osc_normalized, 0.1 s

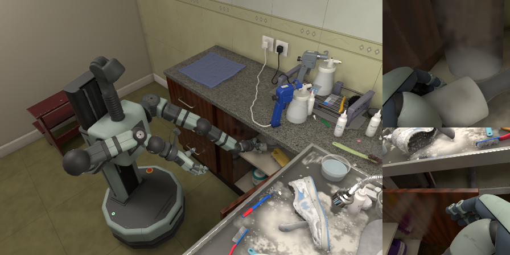R 509 -28 868, 26 80 -54, 79 -50 -36, 81, tips 13 -10 103, 18 89 104, 3 90 105, -11 90 102. L 586 531 437, 49 32 -81, 45 -89 -8, 57, tips 13 -5 105, 17 -76 105, 3 -72 105, -10 -72 102. Camera 940 -645 1713, -44 60 -66, 86 51 -11

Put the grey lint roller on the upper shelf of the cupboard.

[0.022, -0.052, -0.034, 0.001, -0.018, 0.018, -1.00, 0.000, 0.000, 0.000, 0.000, 0.000, 0.000, 0.000, 0.000, 0.000, 0.000, 0.000, 0.000, -0.005, -0.008, 0.041, -0.006, 0.006, -0.006, -0.62, 0.001, 0.021, 0.000, 0.000, -0.021, 0.000, 0.000, -0.021, 0.000, 0.000, -0.032, -0.006]
